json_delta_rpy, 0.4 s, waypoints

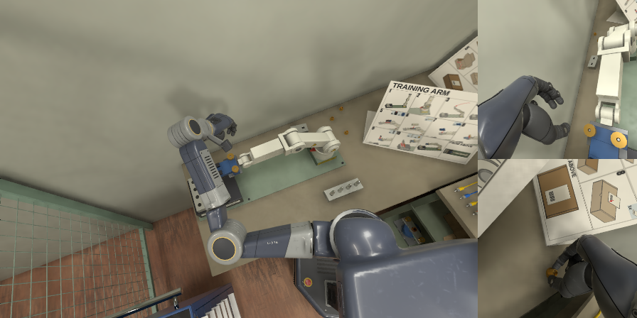R 540 -575 18, -9 -24 -97, 94 -35 0, 2, tips 15 35 124, 16 60 125, 7 44 71, -10 40 63, -21 39 57. L 405 559 361, 0 0 -100, -91 42 0, 34, tips 15 -22 124, 24 -71 125, 6 -71 125, -10 -40 66, -21 -39 60. Base. Camera 27 397 1065, 39 15 -91, 8 -99 -13

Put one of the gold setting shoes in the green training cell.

{"right": {"position": {"x": -0.3, "y": 0.2, "z": 3.5}, "rotation": {"roll": 0.0, "pitch": 0.0, "yaw": 0.3}, "grip": 0.00, "thumb": {"thumb_x": 1.3, "thumb_y": 10.6, "thumb_z": -3.3}, "index": {"index_x": 1.4, "index_y": -9.4, "index_z": -3.2}, "middle": {"middle_x": 0.0, "middle_y": -0.1, "middle_z": -4.0}, "ring": {"ring_x": 0.0, "ring_y": 0.0, "ring_z": -4.0}, "little": {"little_x": 0.0, "little_y": 0.8, "little_z": -3.5}}, "left": {"position": {"x": -0.2, "y": 0.0, "z": 0.0}, "thumb": {"thumb_x": -0.2, "thumb_y": 0.1, "thumb_z": -0.4}, "middle": {"middle_x": 0.0, "middle_y": 0.5, "middle_z": -0.1}, "ring": {"ring_x": 0.0, "ring_y": 0.0, "ring_z": 0.1}, "little": {"little_x": 0.3, "little_y": 0.0, "little_z": 0.1}}}
